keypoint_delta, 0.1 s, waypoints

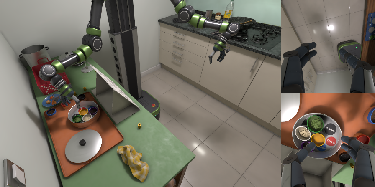R -466 648 638, -1 100 0, -92 -1 38, 68, tips 0 -43 145, 12 41 147, -12 42 147. L 540 621 1020, 0 100 0, -95 0 -32, 60, tips 0 39 145, 12 -38 147, -12 -38 147. Base. Camera 1627, -4 67 74, 100 6 0

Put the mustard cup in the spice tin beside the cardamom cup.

R499499500505501499497501502t500500500i500500500m500500500 L499499500505500502496500499t500500500i500500500m500500500 B432506499
